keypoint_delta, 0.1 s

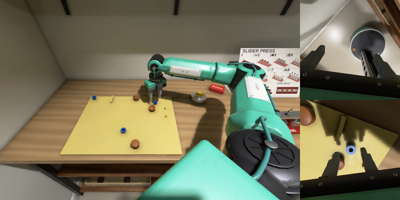R 30 470 550, -1 100 0, 87 0 50, 47. L -460 201 -61, 0 100 0, 80 0 61, 110. Base. Head -37 42. Camera 529, 0 67 75, 100 0 0

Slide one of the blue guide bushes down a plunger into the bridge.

R502513499499500504503500495 L500500500500500500500500500 B500500500 E501500
